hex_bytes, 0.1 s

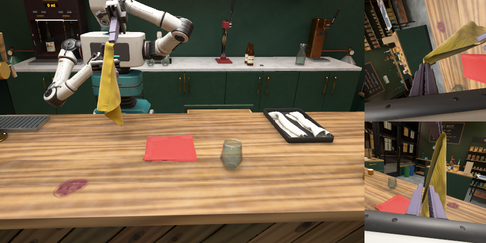R -291 279 1124, 47 6 -88, -88 0 -47, 16. L -263 132 1052, 4 53 -84, 10 84 54, 2. Base. Camera 1463, 0 40 91, 100 -1 0

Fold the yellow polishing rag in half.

8357DF83F79D800808E08800800800800800800FD0800800800
